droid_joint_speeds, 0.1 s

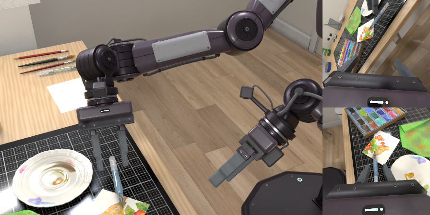R joints 55 -16 36 42 -41 -87 -51, 691 -33 58, 11 62 -78, 98 -17 0, 40. L joints 20 41 -43 124 -27 -72 21, 514 108 71, 74 -6 -67, -61 -49 -63, 110. Torso joints 625. Camera 843 533 622, -34 -73 -59, -91 42 0

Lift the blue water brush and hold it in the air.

[0.01, 0.01, -0.01, -0.02, 0.01, 0.02, 0.00, 0.64, 0.00, 0.00, 0.00, 0.00, 0.00, 0.00, 0.00, 0.00, 0.000]
